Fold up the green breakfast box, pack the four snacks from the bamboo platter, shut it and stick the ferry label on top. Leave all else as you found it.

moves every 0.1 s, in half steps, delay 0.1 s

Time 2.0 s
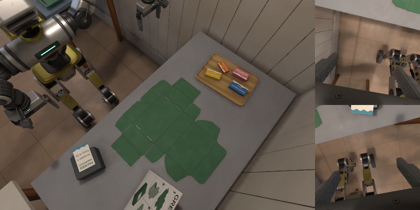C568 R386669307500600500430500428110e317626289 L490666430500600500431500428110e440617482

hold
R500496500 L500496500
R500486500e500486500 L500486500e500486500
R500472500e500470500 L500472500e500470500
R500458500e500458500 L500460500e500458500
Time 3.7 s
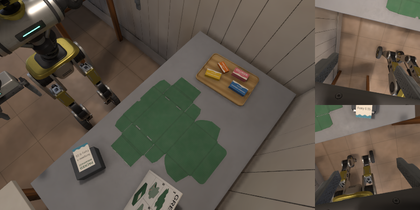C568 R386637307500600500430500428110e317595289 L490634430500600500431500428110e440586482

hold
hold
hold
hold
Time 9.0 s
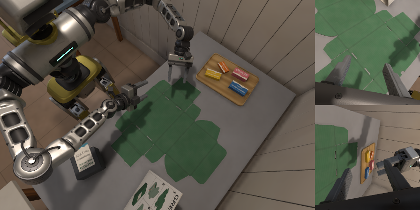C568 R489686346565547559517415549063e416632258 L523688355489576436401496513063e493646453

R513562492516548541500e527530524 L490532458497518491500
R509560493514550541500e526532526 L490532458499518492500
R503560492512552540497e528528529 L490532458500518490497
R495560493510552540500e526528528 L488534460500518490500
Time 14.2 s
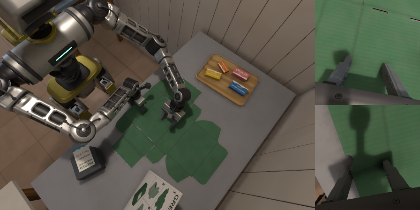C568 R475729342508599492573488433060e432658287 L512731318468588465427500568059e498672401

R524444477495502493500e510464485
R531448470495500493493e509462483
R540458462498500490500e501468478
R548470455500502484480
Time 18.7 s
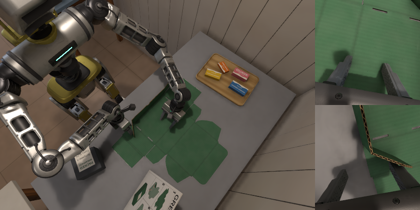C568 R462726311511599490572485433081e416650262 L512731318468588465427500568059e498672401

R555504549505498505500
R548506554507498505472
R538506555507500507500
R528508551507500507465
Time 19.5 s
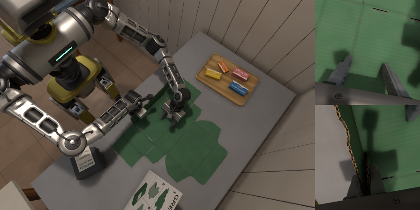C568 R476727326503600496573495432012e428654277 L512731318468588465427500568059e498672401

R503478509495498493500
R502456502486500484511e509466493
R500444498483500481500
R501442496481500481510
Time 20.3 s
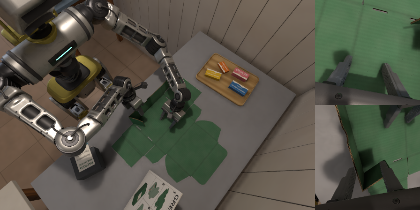C568 R477709327526594478569466436048e431642275 L511730318468588464427501568059e498672404

R542496480520490479500 L520416542478498474500
R542498480521490481504 L518408541478500474495
R544500479521488481500 L514420553480498473500
R546502477521490481503 L506434568486496472488
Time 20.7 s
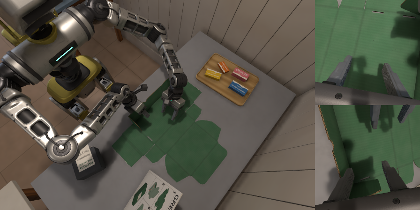C568 R486708323540592494569466436056e423644267 L515714327485586451429525566055e499666425

R550508477523490483500 L495460584496492471500
R556516480526490488500e480516487 L487484593504488472487
R561532483527494496500e497518504 L483498598508488473500
R563548486524498504500 L480502600510488473488
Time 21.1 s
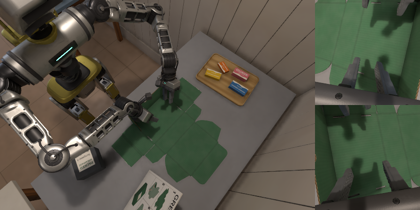C568 R497710319548587513570471435059e419647264 L513707346508586450432541561030e494655446

R560558491522498512500 L480504600510488473500
R554566494522498518503 L480504600510488473490
R541570498521500521500 L480502602512486474500
R526572500519500521500 L479502594512488476500
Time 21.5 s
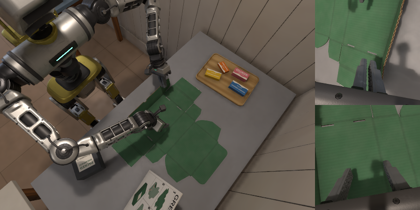C568 R510723317539588528573489433062e426655275 L508707367530586459436550558005e488637460

R510556502512500514500 L487500557506492485500
R502538502 L497500520
R498526502
hold
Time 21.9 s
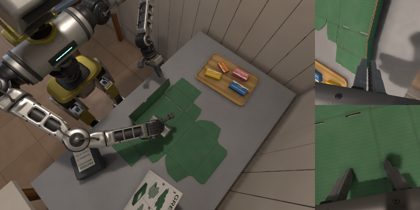C568 R512731317532588535574500432062e428659282 L505707378540584464438553557005e487630463

hold
hold
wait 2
L504502499
L504504499
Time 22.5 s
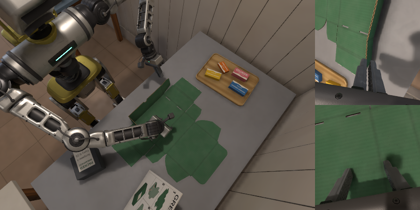C568 R512731317532588535574500432062e428660282 L506707378539585464438553557005e487630463

hold
hold
hold
L506530501510502512500
L510560502521502521500
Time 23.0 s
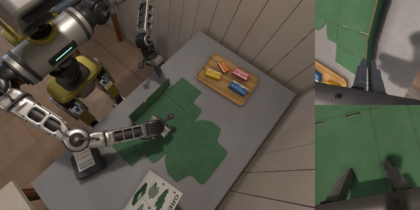C568 R512731317532588535574500432062e428660282 L506708378539585465437552558005e487633462

L510572502524502526500
L510568502524502526500
L520558499521502521500e513558466
L535544493518500517531
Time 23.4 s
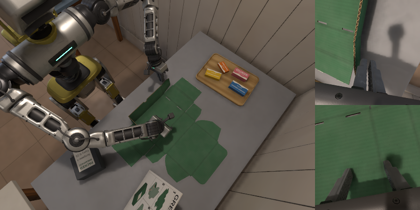C568 R512731317532588535574500432062e428660282 L508722378521596480430529566005e489648456

L543522484512500512500
L540504476507500509540
L526498462505500505533
L508498447505500505525
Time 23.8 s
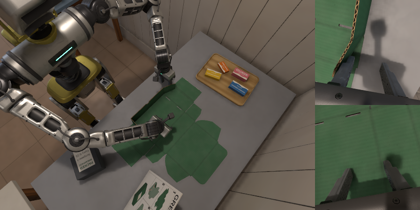C568 R512731317532588535574500432062e428660282 L515726375513598488429518568069e493656448

L485500439505500505500
L469500438505500505493
L454504444507500507500
L449506450507500507466
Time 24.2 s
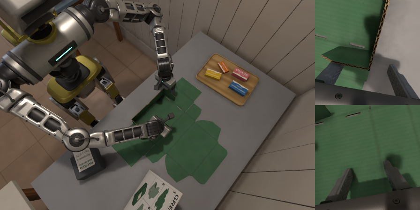C568 R512731317532588535574500432062e428660282 L511725362509599491428512568074e495665436

L448508459507500507500
L450508472507500507465
L467506481505500507500
L484506485503500505500
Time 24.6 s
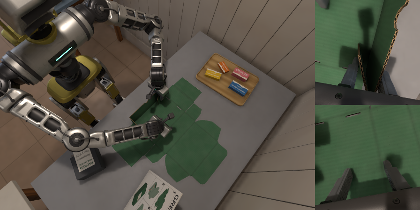C568 R512731317532588535574500432062e428659282 L501726355505600497427506568012e495670428

L487506490
L491500495499502504510
L492480497492502497500
L498456498484502487510
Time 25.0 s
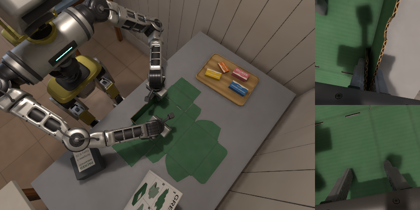C568 R512731317532588535574500433062e428660282 L499726353504600497427505568022e495670428

L504446501481500481500
L504444501481500481511
L504444499481500481500
R498522500498504502500 L508448499480498483503
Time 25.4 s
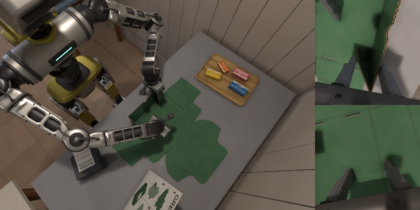C568 R512731317532588535574500433062e428660282 L499714353518597483430525567044e495666435

R493512493497518504500 L527464496483484491500
R485502481495532507500 L548480493486472502500
R480490475495540509500 L558488493487466508500
R478476472495540509500e489466464 L558488493489464508505
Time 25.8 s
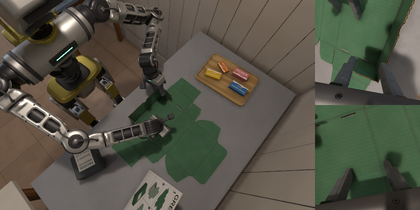C568 R510730315534590528563500422062e426657277 L506707352526593475423536553047e495663438

R481470477497538508500e491464468 L558492493489462508500
R482474475497538508500 L556496493489464508500
R482480471497538508500 L554498490489464508500
R483482469499538508500 L550502490491464509503
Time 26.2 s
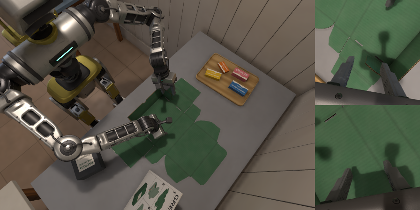C568 R506725309536592515538501408062e424651271 L518705351527593474410534526052e496663436

R483486469501540508500 L548508489492462511500
R483490467501540508500 L548514489492462511500
R483494465501538508500 L547518487494464513500
R484496463503538509500 L543520486496464514500
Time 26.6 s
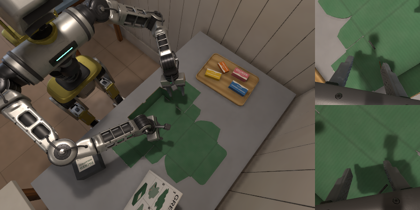C568 R503722302533594505510502401062e422649268 L529707349526593475404527498055e497667431

R484500461503538507500 L541522486496464514500
R484502459503538507500e490494488 L541524486496464514503
R482504459505538507500e490494488 L541526486498464516500
R482504457505538507500 L539528486498466516500
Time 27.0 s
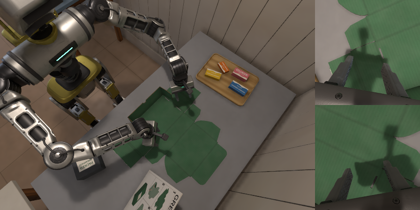C568 R499721293529596499481504402062e420648265 L538712346522595479405515471058e498670422

R482508457505538507500 L537530485498466516500
R484508457505538507500 L537530485498464516500
R484508457505538507500 L539528484498464516500
R482508459505538505500 L539528484498464516503
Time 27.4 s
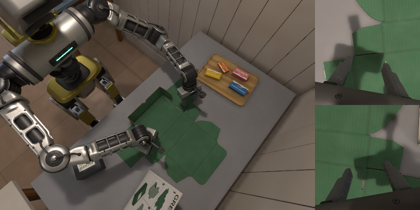C568 R496723284523597495454506411062e418649264 L546718343515597482415503447058e499671412

R482508459505538505500 L537528485498464516500
R484506459505534505500 L535526485498468514500
R492504474503522505500 L524516490499480508500
hold
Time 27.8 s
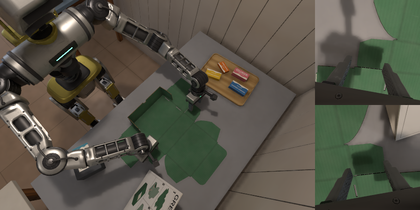C568 R493724275518598493432507427062e416650262 L554724340508598483430493429061e500669401

hold
R500500502
hold
hold
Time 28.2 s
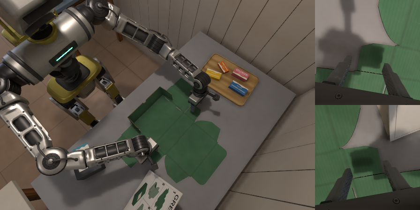C568 R493724275517598493431507427062e416650262 L554724340508598483431493428061e500669401

hold
hold
L498500502
R498498500 L496500501
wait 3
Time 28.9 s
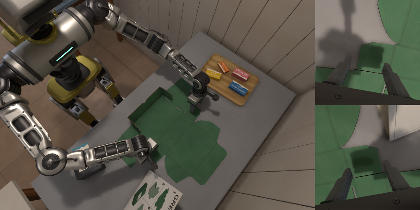C568 R492724275517598493432507427062e416650262 L553724340508598483431493428061e499670402

R499528496507498507500 L496526497509500509500
R497550495514496514500 L493548493516500515500
R500544498513498510500 L491540491510500512500
R506520503 L493518493
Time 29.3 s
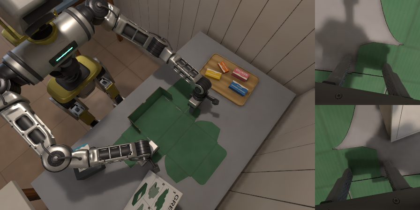C568 R492731274510599500432507427062e418654266 L552731339500599490432493427061e500668393

R510504512500500500500e514496512 L489504492
R514504516 L486504486
R512504514
R509502509502500498497 L495500493
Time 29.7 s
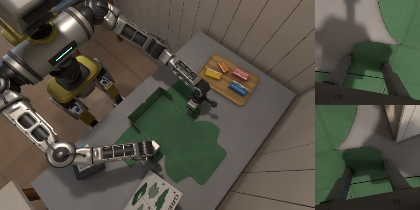C568 R493732276509600499432505427063e421653268 L551732338501600490432493427061e499669393

R509494509 L495494495500500502500
R510484512503498496500 L495484493
R510472512 L494472489
R512464514 L490466486
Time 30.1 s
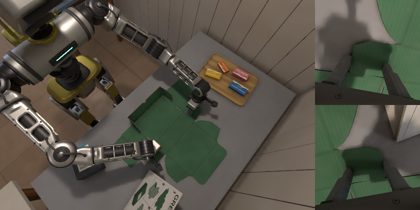C568 R494729276508600499432505427061e421652268 L551729338501600491432494427062e499668393

R515460519 L484462483
R519460523 L481462479
R522464526 L479466477
R519474521 L483476479
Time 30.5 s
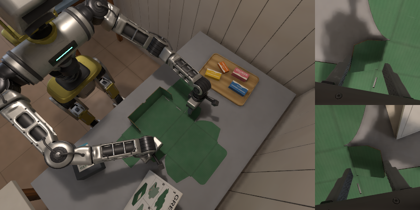C568 R496721278509600499432505427061e422648268 L548720335501600491432495427062e500667394

R496492499 L506496503
R472518473 L530520529
R472554471 L530552529
R488574488e496530510 L510572512
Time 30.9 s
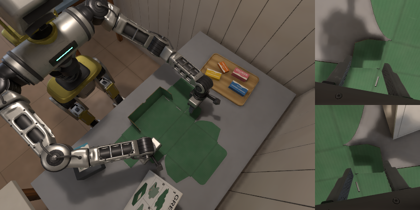C568 R493724275510600500432507427059e419650265 L552724339500600490432493427061e501667395

R500554500 L500556500
R500518498 L500522500
hold
hold
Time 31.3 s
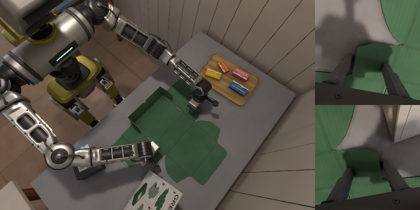C568 R492731275510599500432507427060e419653267 L552731339500599490432493427061e499668393

R500502500
R502502500
R509502505 L499502494
R517498509500500498500 L494498485498500500500
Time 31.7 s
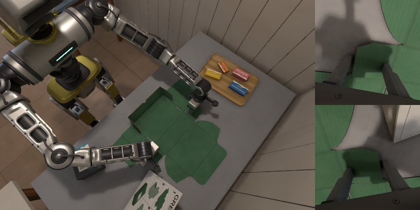C568 R493732275510600500432507427059e420653268 L552731338500599490432493427061e499668392

R518474513499502492500 L491474482492500497500
R518448515498502488500 L486450484488500496497
R526438528498500486500 L476440474486500498500e505502531
R533446536500500484487 L467448466486498502500
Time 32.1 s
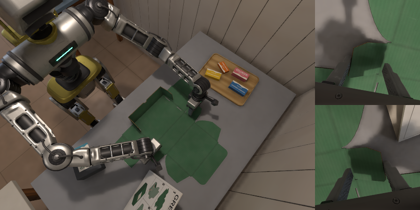C568 R497723278516599498432510427060e420650265 L549722334503599483432490427059e500669397

R542458545509500479500 L458460457480498509488
R547470548516500476489 L454472454475500516478
R544484545522502475500 L456484455472500522500
R540498541526500474500 L460498459474500526500
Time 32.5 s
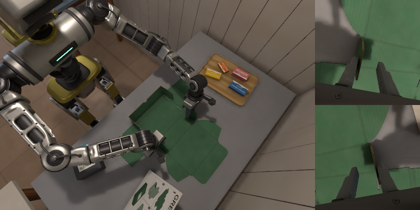C568 R506716288532594508435528430036e420650265 L541716325494594467435472430037e498672398

R537516538524500475500e495530509 L461516462476500525500
R537532536519500481500e503532521 L461532462481500519500
R531546533512500488500e515532531 L469546467488500512500
R525554524 L477552476
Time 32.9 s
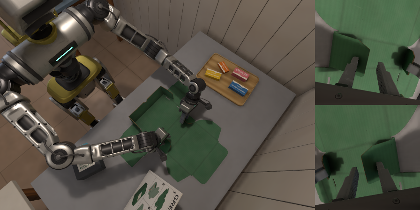C568 R513722295544587522440547435036e420657270 L533722317481587454440453435036e494675395

R512536512 L488536488
R503506505498500500503 L496506497501500496503
R494460499488504500500 L501462506502496486500
R484422498476508500510 L503424517502492476506
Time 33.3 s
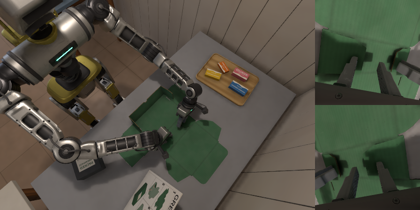C568 R514724297545588518439545434039e421657271 L532723316485588455439456435040e493677396

R471404493469508501500 L506404529502492472500
R457412489471508506512 L510410542504492472513
R435440478474506508500e476450460 L518440566508496475500
R414470470478502511513e458462455 L527472589511498479513
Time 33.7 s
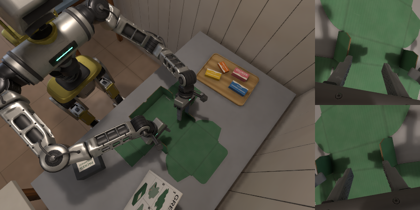C568 R505706294543590497435529430058e418645262 L534706325506590458435471430059e495676408

R400492466484500514500e452476458 L529494600513500484500
R398504466485500516513e445486461 L531502602514500486513
R396512468487500516500e443492465 L531510602514500490500
R398518468491500517514e444492469 L529518600515500492513
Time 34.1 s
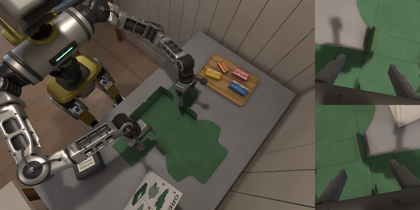C568 R484706287535593487433515427084e407641254 L540705347516593467433486428085e494672425

R405538473499500518500e447502476 L522538592518502499500
R414560480507498521512 L516558581519502507512
R427578489514498525500 L511576571520502515500
R442580493517498521500 L505580559520502517500
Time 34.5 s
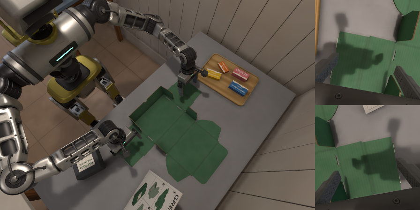C568 R466717283521597490432507427110e396644249 L543717365511597480432492427110e493671433

R464554496512498514500 L501554535514502512500
hold
hold
hold
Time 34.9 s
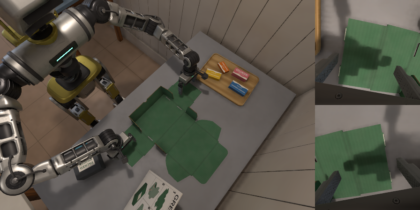C568 R461724282515599495432507427110e394647249 L543724370505599485432493427110e493671432

hold
hold
R506526503505500505500 L504526503505498505500
R511548508511500510500 L507548505511498510500
R511544508 L504544503509500509500
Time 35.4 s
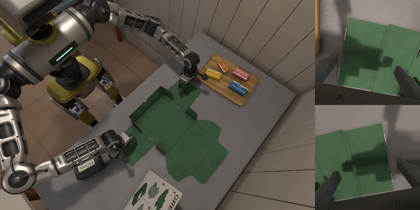C568 R462729283511599499432507427110e396649251 L543729370502599489433493426110e493672429

R507520505502500502500 L498520498
R507506509e515498506 L489506492
R512504516 L486502488
R512502516 L491502491
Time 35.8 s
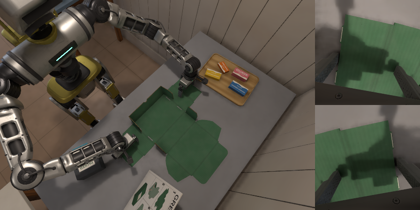C568 R464731284509600498432505427110e400650253 L542731369501600491433494426110e493673427

R508500511 L493500493
R507492509505500497500 L493492491
R509482509 L491482491
R510470512 L492472489
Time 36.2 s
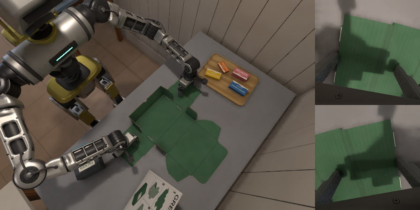C568 R464730284508600499431505428110e400650253 L542730369501600492433495426110e493673427

R514462516 L488468486
R517458519 L483464481
R521458523 L479462477
R526462528 L476464474
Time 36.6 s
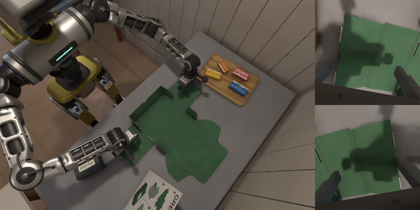C568 R465722286508600498431504427110e401646252 L541722368502600492433496426110e494671428

R528466529 L474470472
R526476528 L476480474
R517488519 L483492481
R488512488 L514514512
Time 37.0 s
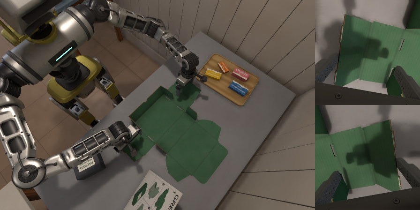C568 R469716290508600498432504427110e405644253 L538716364502600492433496426110e495670427

R460538459e445506477 L540538541
R463566462 L537564536
R484578483 L516578517
R496556497 L502558502
